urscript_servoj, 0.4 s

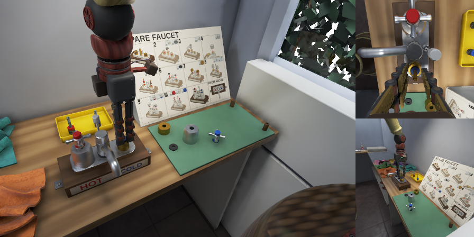R joints -33 20 40 92 0 28 -78, 476 289 972, 1 0 -100, 93 36 1, 29. Torso joints 380. Camera 57 256 1350, 76 -20 -62, -19 -98 9
servoj([-0.5738, 0.3506, 0.6999, 1.5979, -0.0001, 0.4804, -1.3661])
rq_move(198)
set_torso([0.380])

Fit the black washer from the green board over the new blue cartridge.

servoj([-0.5724, 0.3368, 0.6930, 1.6038, 0.0003, 0.4951, -1.3676])
